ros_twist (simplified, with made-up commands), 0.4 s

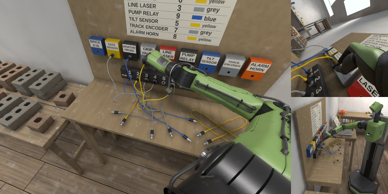R 582 -364 1067, 85 -5 -52, 49 43 76, 3, tips 15 33 124, 16 58 126, 7 45 63, -10 43 55. Base. Head -34 46. Camera 117 -46 1414, 58 -39 -72, -56 -83 0

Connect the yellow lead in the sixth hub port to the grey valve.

twist: {linear: {x: 0.006, y: -0.017, z: -0.001}, angular: {x: -0.03, y: -0.05, z: 0.10}}
gripper: {position: 0.000}
thumb: {thumb_x: 0.000, thumb_y: 0.009, thumb_z: -0.003}
index: {index_x: 0.003, index_y: -0.012, index_z: -0.006}
middle: {middle_x: 0.000, middle_y: 0.000, middle_z: -0.003}
ring: {ring_x: 0.000, ring_y: 0.000, ring_z: 0.000}
cmd_vel: {linear: {x: 0.000, y: 0.000}, angular: {z: 0.000}}
head: {pan: 0.00, tilt: 0.00}
